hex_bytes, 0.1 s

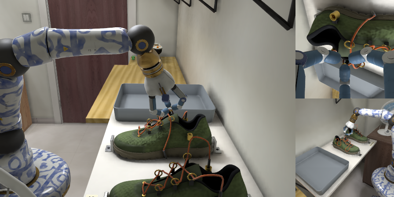R 74 323 720, 37 89 27, -88 24 40, 15, tips 0 -16 133, 13 8 133, -13 8 132. Base. Camera 1567, 0 37 93, 100 -1 0

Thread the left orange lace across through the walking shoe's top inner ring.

8027FD7F5800800800E4F800800800800800800800800800800800800
